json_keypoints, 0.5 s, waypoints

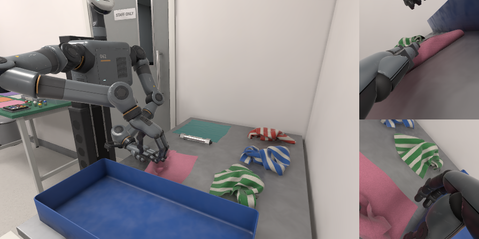R 538 -263 931, -8 -2 -100, 96 27 -8, 56, tips 16 11 124, 27 83 125, 6 83 125, -16 83 121. L 425 -168 769, 47 -15 -87, -88 -2 -47, 28, tips 58 -103 74, 33 -142 96, 6 -153 101, -22 -146 96. Base. Camera 920 -754 1260, -45 83 -32, 88 48 0
{"right": {"points": [547.3, -260.8, 1050.5, 501.3, -273.2, 934.1, 574.1, -253.1, 927.8], "thumb": [16.5, 10.8, 123.8], "index": [26.8, 83.0, 124.7], "middle": [5.6, 83.0, 124.7], "ring": [-15.8, 83.3, 121.2]}, "left": {"points": [369.3, -150.5, 874.0, 403.8, -168.6, 758.0, 446.3, -167.6, 780.5], "thumb": [58.4, -103.1, 73.8], "index": [33.3, -142.5, 96.3], "middle": [5.6, -152.8, 101.1], "ring": [-22.0, -145.6, 95.7]}, "base": [0.0, 0.0, 0.000]}

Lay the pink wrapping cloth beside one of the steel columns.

{"right": {"points": [547.6, -260.9, 1050.6, 501.4, -273.3, 934.2, 574.5, -253.1, 927.9], "thumb": [16.6, 10.5, 123.8], "index": [26.5, 83.2, 124.7], "middle": [5.6, 83.2, 124.7], "ring": [-15.5, 83.5, 121.2]}, "left": {"points": [353.0, -150.0, 874.4, 387.0, -168.3, 758.2, 429.8, -167.1, 780.6], "thumb": [58.2, -103.2, 73.8], "index": [33.5, -142.6, 96.6], "middle": [5.6, -153.2, 100.7], "ring": [-21.0, -140.1, 101.3]}}
